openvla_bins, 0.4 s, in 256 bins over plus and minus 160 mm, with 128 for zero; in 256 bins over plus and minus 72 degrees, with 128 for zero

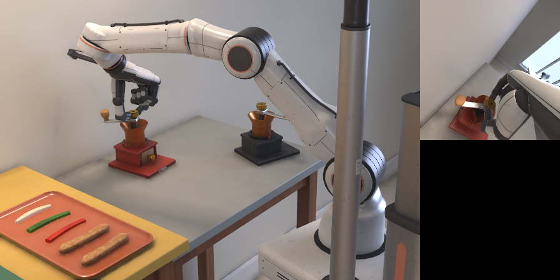R -212 -62 1964, 3 91 40, 59 -34 73, 12, tips 24 43 154, 25 88 157, 9 64 89, -15 61 79, -31 59 72. Camera 866, -3 -92 -40

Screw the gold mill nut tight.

128 127 128 129 136 132 26 126 120 130 127 137 131 128 128 128 128 128 128 128 128 128
